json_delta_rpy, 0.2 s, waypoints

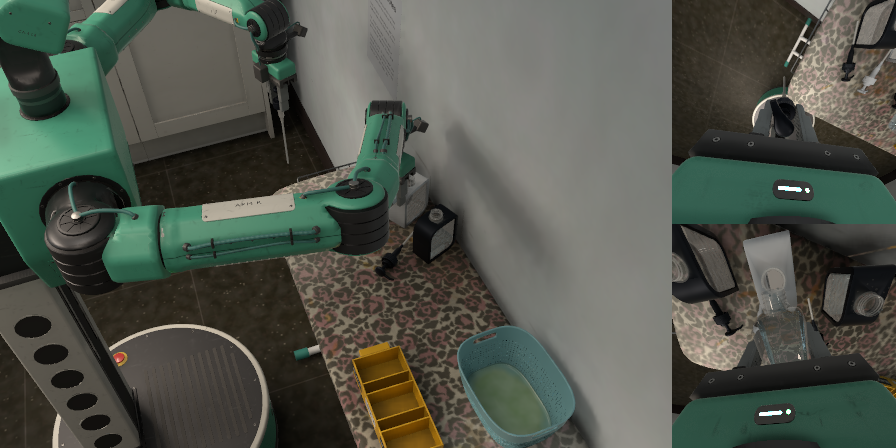R 653 -24 849, 2 0 -100, 45 -89 1, 56. L 494 259 958, -1 -1 -100, 30 -95 1, 31. Base. Camera 235 -1018 1882, 19 67 -72, 94 -34 -6

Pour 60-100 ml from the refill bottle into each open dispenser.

{"right": {"position": {"x": 0.3, "y": -0.6, "z": 2.2}, "rotation": {"roll": -1.4, "pitch": 1.9, "yaw": 0.0}, "grip": 0.44}, "left": {"position": {"x": -0.1, "y": -0.4, "z": 0.2}, "grip": 0.00}, "base": {"forward": -0.3, "left": 0.4, "turn_left": 0.0}}
